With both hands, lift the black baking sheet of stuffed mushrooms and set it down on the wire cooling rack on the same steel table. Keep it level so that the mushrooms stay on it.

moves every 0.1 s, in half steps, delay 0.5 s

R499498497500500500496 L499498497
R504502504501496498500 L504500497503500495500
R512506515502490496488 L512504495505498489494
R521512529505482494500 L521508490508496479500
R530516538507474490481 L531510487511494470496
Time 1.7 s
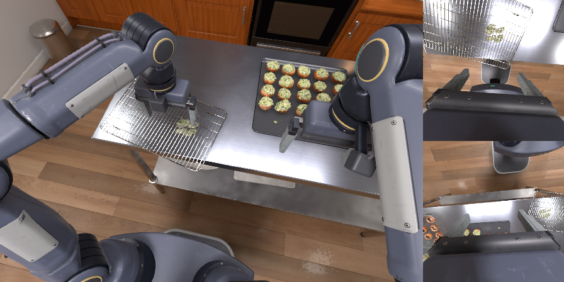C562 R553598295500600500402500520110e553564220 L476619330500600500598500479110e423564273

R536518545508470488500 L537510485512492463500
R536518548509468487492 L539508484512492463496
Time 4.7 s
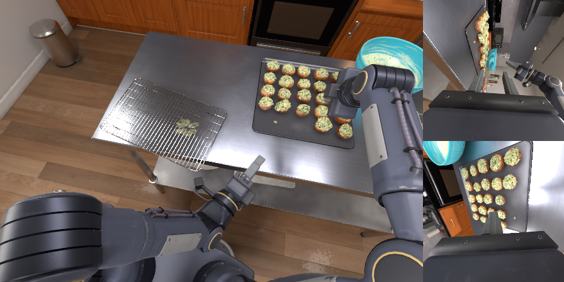C562 R586623350512582555481557420000e561570241 L537638306563506577505400504041e458566253

hold
hold
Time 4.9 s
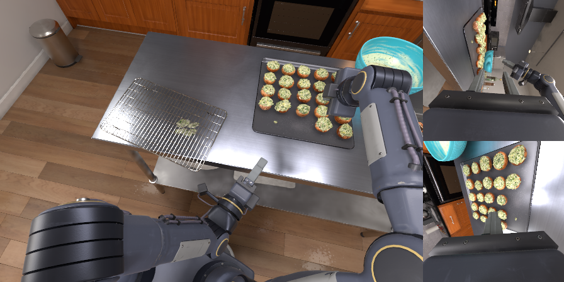C562 R586624352511582556483557420000e562570243 L538638306561502579501400501041e464569252

hold
R495496497 L495496497
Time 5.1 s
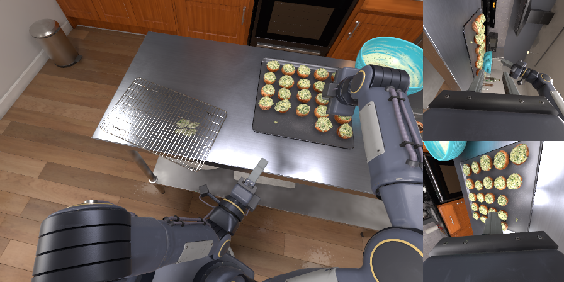C562 R587625354511582556484557420000e562571244 L538638305560500580500400500041e466570251

hold
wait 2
L498500499
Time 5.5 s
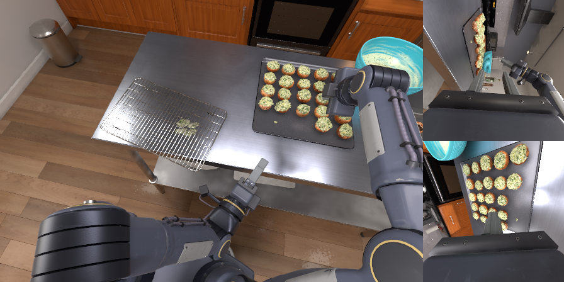C562 R587625353511582556483557420000e562571244 L538638305560500580500400500041e466570251

R499506497e500510500 L498508499e499510506
R496520498e500524500 L498522499e499524506
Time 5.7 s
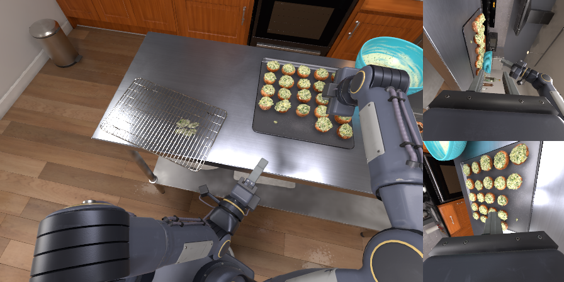C562 R587625353511582556483557420000e562571244 L538638305560500580500400500041e466570251

R496536498e502540501 L496538498e498538504
R496548498e502546501 L496548498e504546502
R499554497e501546503 L496554498e508550502
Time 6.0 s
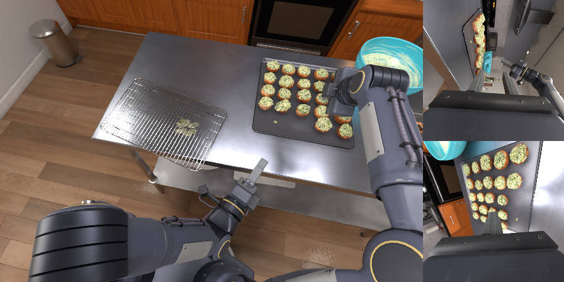C562 R586625353511582556483557420000e562571244 L538638305560500580500400500041e466569251

R498550499e501544503 L498552499e508548502
R496544498e501544503 L498546499e504546502
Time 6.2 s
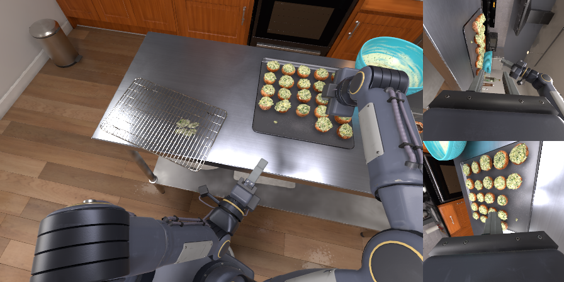C562 R587625353511582556483557420000e562571244 L538638305560500580500400500041e466570251

R496540498e500544500 L498540499e498542499
R496542498e500546500 L497542496e498544499
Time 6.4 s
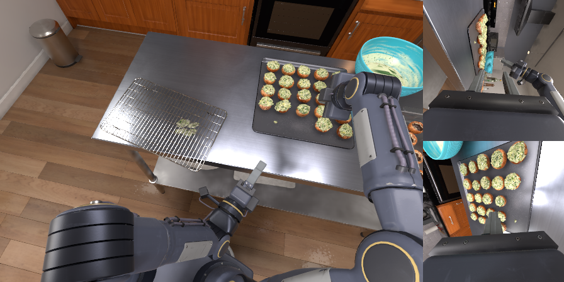C562 R586630353511582556483557420000e562575244 L538644305560500580500400500041e466574252

R498542499e502546501 L497542496e498544499
R498540499e502544501 L498542499e499544502
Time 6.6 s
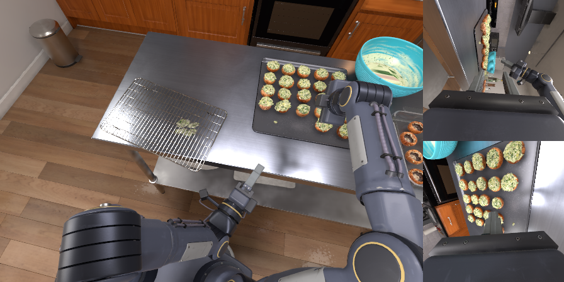C562 R587636353511582556483557420000e562580244 L538650305560500580500400500041e467579252

R499540497e499544502 L498540499e499542502
R496536498e499544502 L498536499e494542499
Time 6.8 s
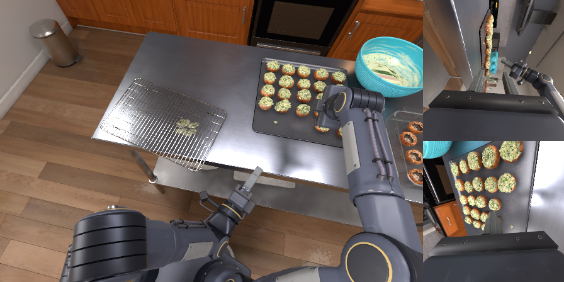C562 R586641353511582556483557420000e562584244 L538654305560500580500400500041e467584252

R496526498e500540500 L498526499e487534498
hold
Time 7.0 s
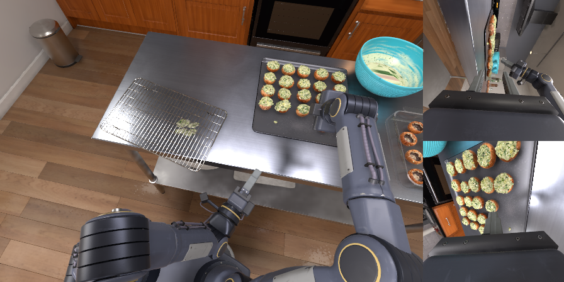C562 R586646353511582556483557420000e562589244 L538659305560500580500400500041e467588252

hold
hold
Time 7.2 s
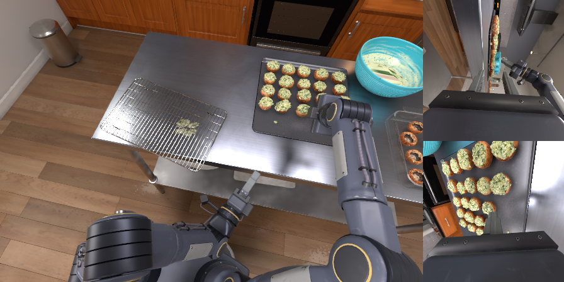C562 R586650353511582556483557420000e563594244 L538663305560500580500400500041e467593252

hold
hold
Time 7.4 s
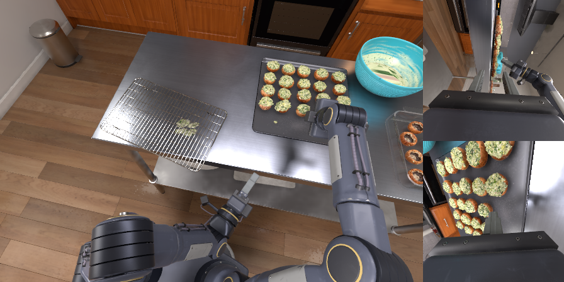C562 R586654353511582556483557420000e562598244 L538667305560500580500400500041e467597252

R496516500 L496500498500500500497
R496534500 L496500498500500500495
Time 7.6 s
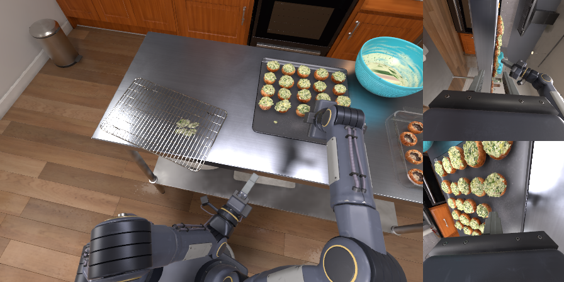C562 R586655353511582556483557420000e562601244 L538668305560500580500400500041e465600252

R496546500 L497500501
R496544500 L499502502500500500497
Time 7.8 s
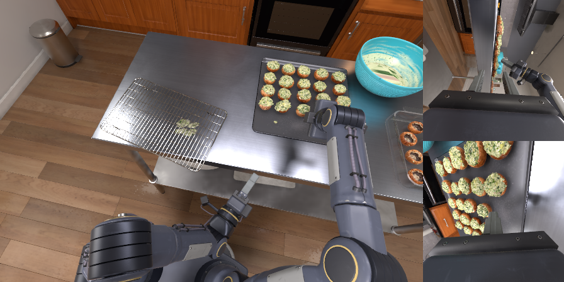C562 R586654353511582556483557420000e562601244 L538668305560500580500400500041e465599252

R496536500 L497502501
R496530498498502499500 L497502501
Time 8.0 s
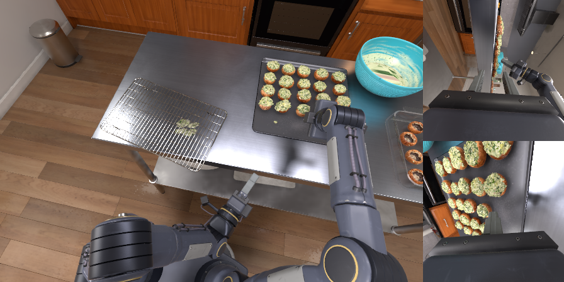C562 R586655353511582556483557420000e562601244 L538668305560500580500400500041e466599252

R498522499 L496500503
R496518498 L496500503500500500496
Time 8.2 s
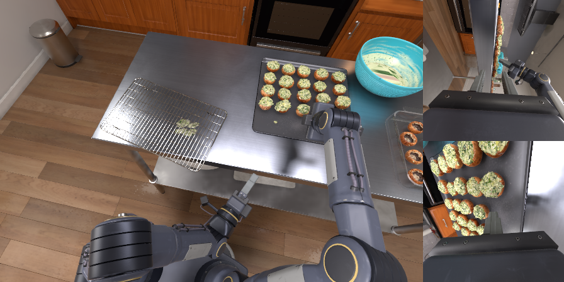C562 R586659353511582556483557420000e563601244 L538668305560500580500400500036e466599252

R495520488
R491520473 L499502502
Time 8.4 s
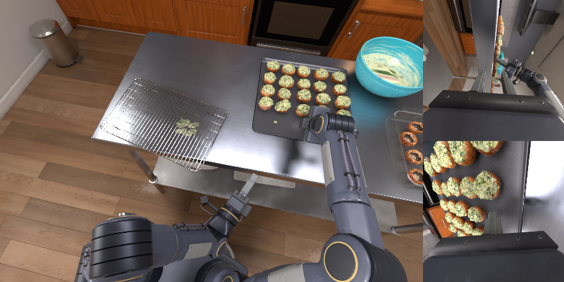C562 R586664354511582556483557420000e563601245 L538668306560500580500400500035e466599252

R487520451
R486520435 L498500499
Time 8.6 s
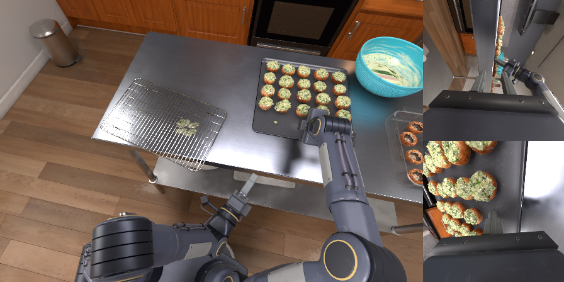C562 R586666354512582556483557420000e563602245 L538668306560500580500400500035e466600252

R484520420
R482520408 L498498499
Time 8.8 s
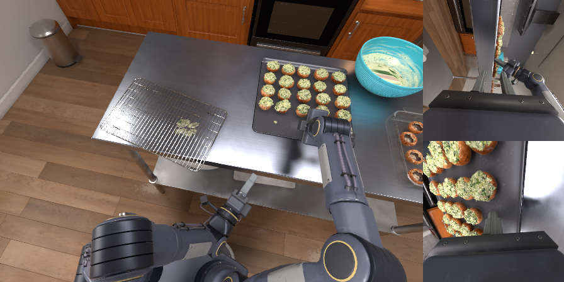C562 R586666354512581557483558421000e563602245 L538669306560500580500400500031e466600253

R479520400
R478520397493500501500
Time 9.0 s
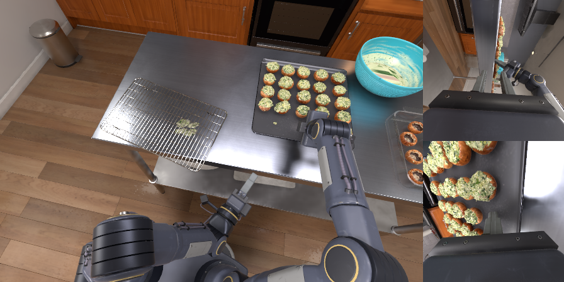C562 R585666351512581558483559421000e563601244 L538669306560500580500400500031e466600253

R478520397
R479520400
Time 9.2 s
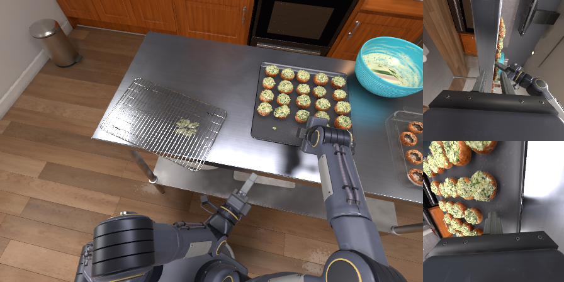C562 R584666345512580558483559421000e561599239 L538669307560500580500400500031e466600253

R479520400
R479520400
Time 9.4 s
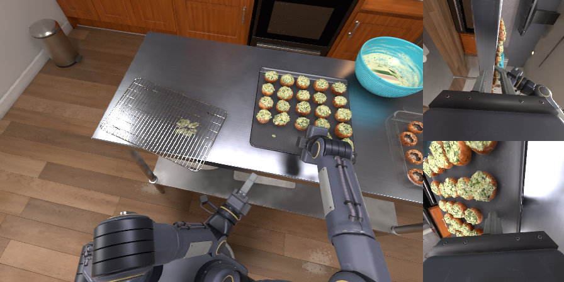C562 R582666337512580558484560421000e559597231 L538669307560500580500400500031e466600253

R482520412
R484520429
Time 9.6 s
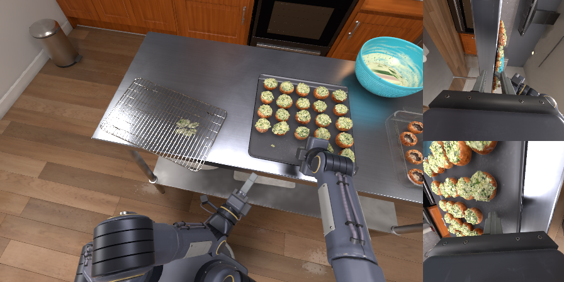C562 R580666327513580559484560422000e555595223 L538669307560500580500400500031e466600253

R487520442
R489520454
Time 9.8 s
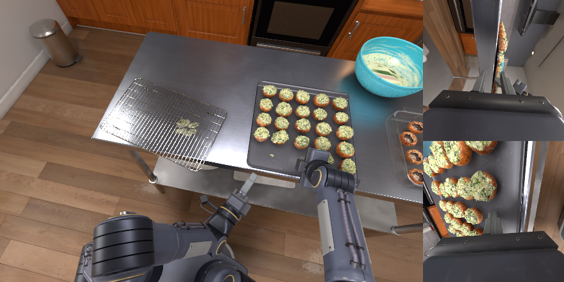C562 R579666320513580559484560422000e551594215 L538669307560500580500400500031e466600253

R492520471
hold
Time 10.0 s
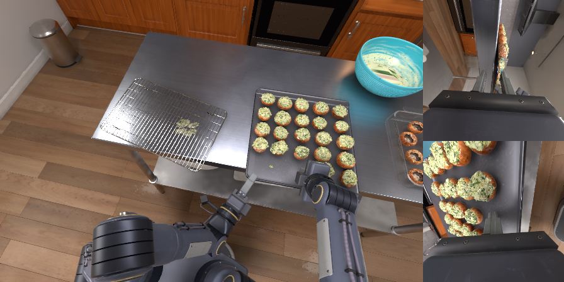C562 R576666309513580558484560421000e546593206 L538669306560500580500400500031e466600253

hold
hold
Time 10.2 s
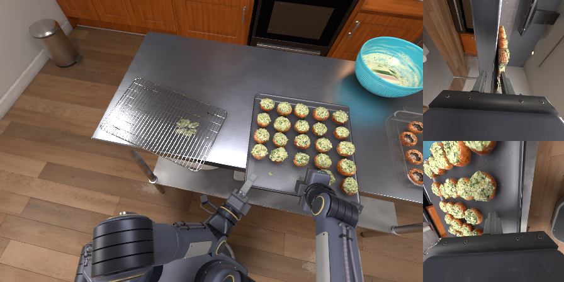C562 R575666303513580559484560422000e542594200 L538669307560500580500400500031e466600253

R496506494 L498498499501500498496
R497492496496500500500 L500496500501500498493
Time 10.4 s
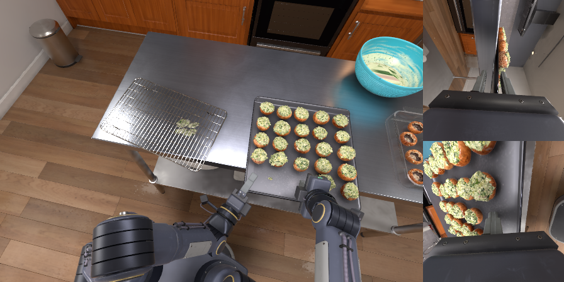C562 R575666300513580558484560422000e540595197 L538669307560500580500400500031e466600253

R501482498505500489500 L500496500500498500500
R504474497517500480510 L498494499500498500496
R506474492522502473507 L499494497
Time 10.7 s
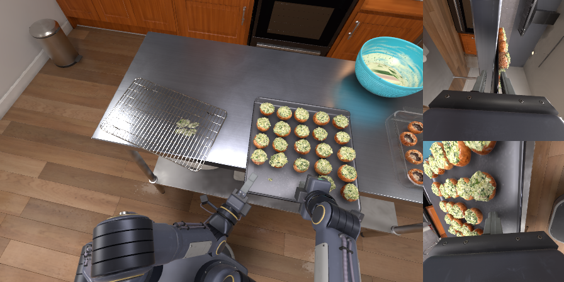C562 R574666299513580558484560422000e539595196 L538669307560500580500400500031e466600253

R507476490526502471508 L498494499500500500480
R509478487528502472500
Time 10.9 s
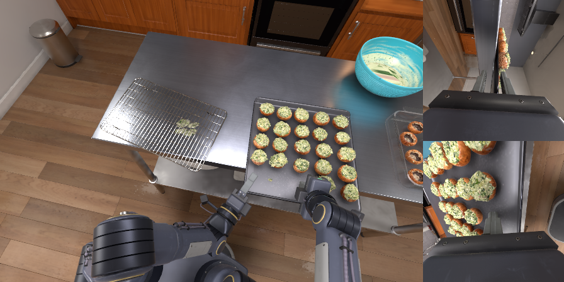C562 R574666299512581557483559421000e539595196 L538669307560500580500400500030e466600253

R511480483529502474500
R515482479530504477506
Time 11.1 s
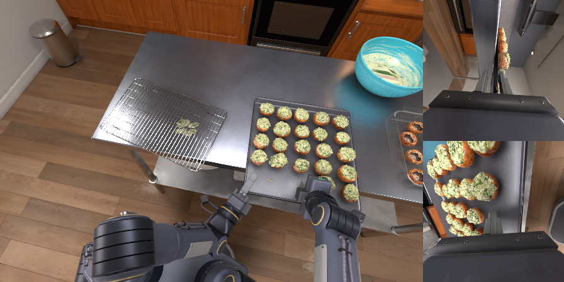C562 R575664299515580559485560422000e539595195 L538669307559500580500400500024e466600253

R517484475531506478508
R522488466533506479500
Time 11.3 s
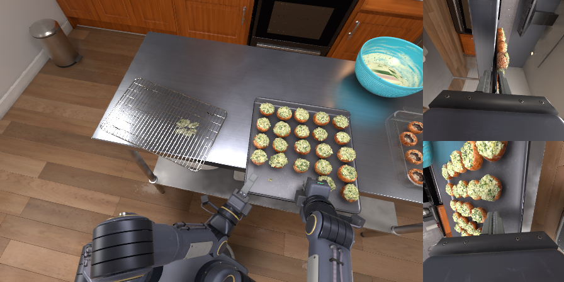C562 R576661298524571566492569428009e535596191 L538668307559500581500400500014e466600253

R526490462532506480505
R532496454534506486500
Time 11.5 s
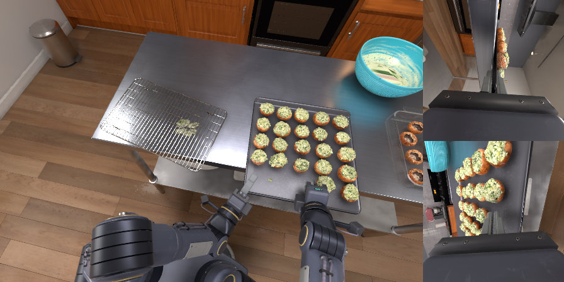C562 R577660297529564571497575434004e531597187 L538668307559500581500400500007e466600253

R539500446534506490506
R540510447532502498500 L498498499
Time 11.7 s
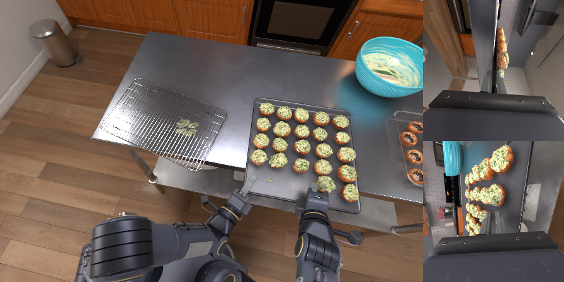C562 R579658295537551578504583444012e528599184 L538668307559500581500400500007e466600253

R541518449528498503500e559562436
R535520457523494507504e558580429
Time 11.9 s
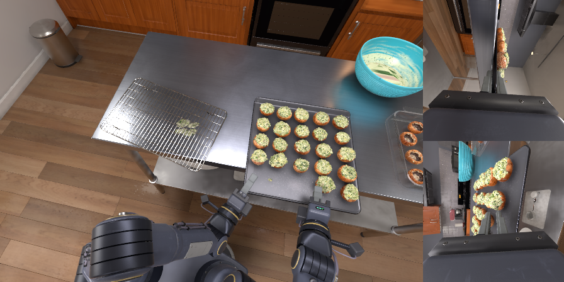C562 R581657292541541582508587452012e525600180 L538668307559500581500400500007e466600253

R525520468518486509500e561616414
R518522478515480510500e572670402
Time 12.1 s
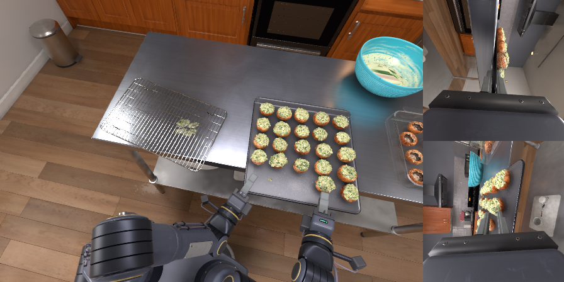C562 R585656286545526586513593465023e526603176 L538668307559500581500400500007e466600253

R523522485512484508500e558638435
R518520491507484508500e527538487
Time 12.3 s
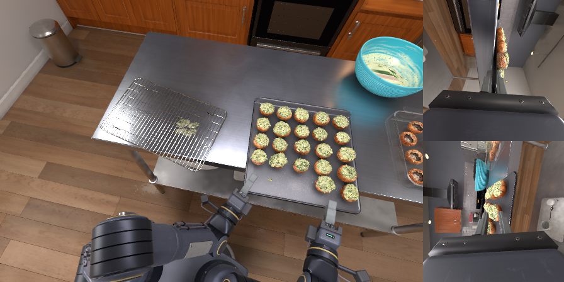C562 R589657281545516588513596476023e531608169 L538668307559500580500400500007e466600253

R504516497503480508500e508458524
R496518500503476508504e512444533
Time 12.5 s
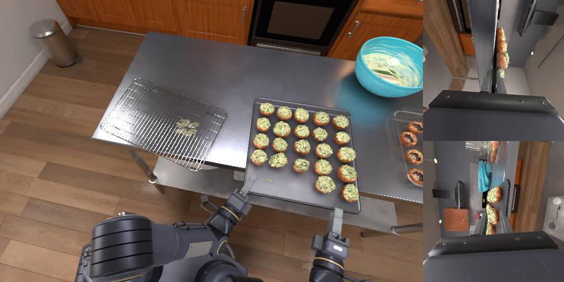C562 R592659278543511590512598482027e537616162 L538668307559500580500400500007e466600253

R496516503507472508500e530454538
R498516504507470508505e544468538
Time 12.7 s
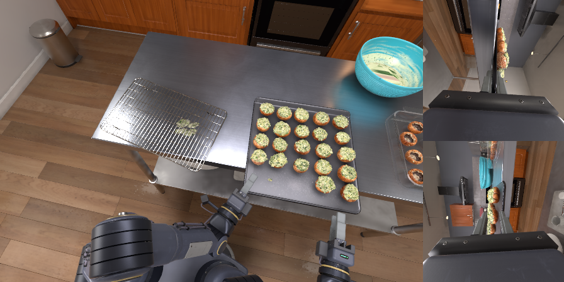C562 R595662275534506594509599491027e545633152 L538668307559500581500400500007e466600253

R498512504505472507500e543482531
R496508507504480506496e536494523
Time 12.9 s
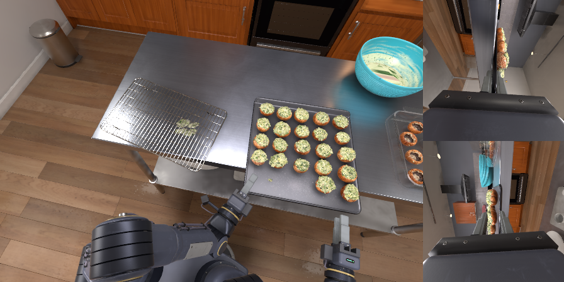C562 R597664274529504596507600493027e548639150 L538668306559500581500400500007e466600253

R496504521503488504500e535504515
R498500535500496500493e537512512
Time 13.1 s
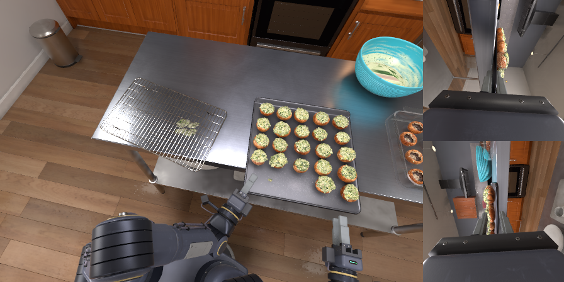C562 R596665274523504597505600495027e549634153 L538668306559500581500400500007e466600253

R499498542
R499498542
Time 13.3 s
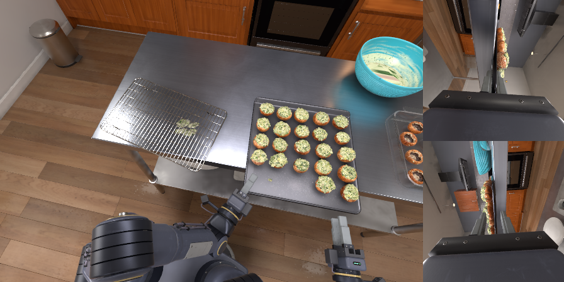C562 R596667275512502599502600498032e553630157 L538668307559500581500400500007e466600253

R498498539
R499498538
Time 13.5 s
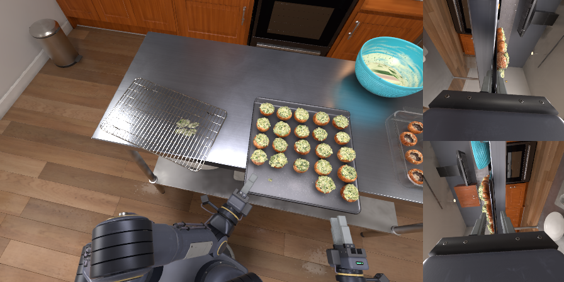C562 R596668275504500600500600500032e557629159 L538668307559500581500400500007e466600253

R497498532500500500494
R497498523
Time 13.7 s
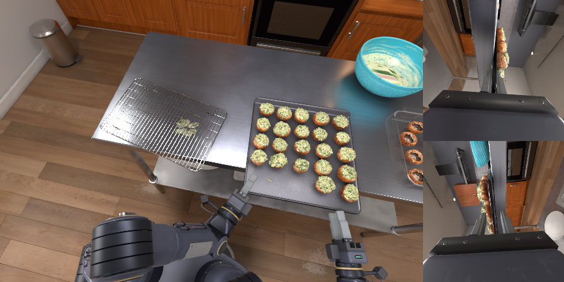C562 R596668280502500600500600500032e561631160 L538668307559500581500400500007e466600253

hold
R498498504
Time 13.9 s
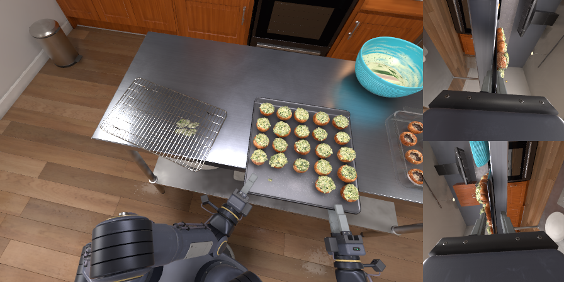C562 R596668284502500600500600500026e565632161 L538668307559500581500400500007e466600253

R498500499500500500481
hold
